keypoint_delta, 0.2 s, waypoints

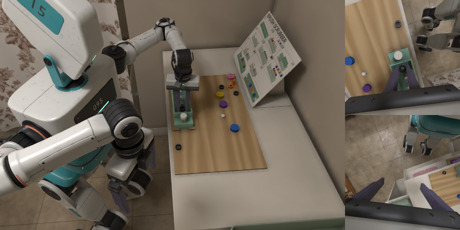R -104 642 350, 0 100 0, 42 0 91, 128. L 24 845 832, 0 100 0, -100 0 9, 25. Base. Camera 926, -2 73 68, 100 2 0

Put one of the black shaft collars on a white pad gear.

L500504500525500498475500502 B500500500
